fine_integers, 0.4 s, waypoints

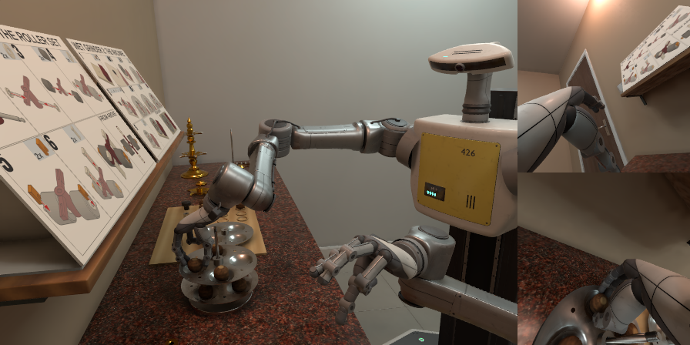R 789 -221 111, 0 0 -100, 66 -75 0, 38, tips 14 24 134, 25 78 135, 7 78 135, -11 43 71. L 722 214 237, 89 2 -46, -44 -23 -87, 104, tips 9 10 133, 25 -111 135, 7 -113 136, -11 -44 71. Base. Camera 1027 575 558, -46 -85 -27, -87 49 -5
78918,-22108,11074,-29389,-11094,43,3818,1418,2367,13378,2536,7808,13543,710,7802,13521,-1075,4342,7121,72218,21379,23697,-17611,13721,-10513,10370,874,1032,13265,2543,-11088,13538,652,-11317,13559,-1070,-4366,7105,0,0,0

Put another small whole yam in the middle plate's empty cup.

78771,-22527,17692,-29389,-11095,48,3842,1468,2382,13388,2533,7815,13541,711,7795,13524,-1077,4363,7134,72231,21370,23690,-17600,13723,-10501,10370,858,1030,13312,2615,-11277,13464,612,-11267,13579,-1069,-4362,7084,2,-5,2
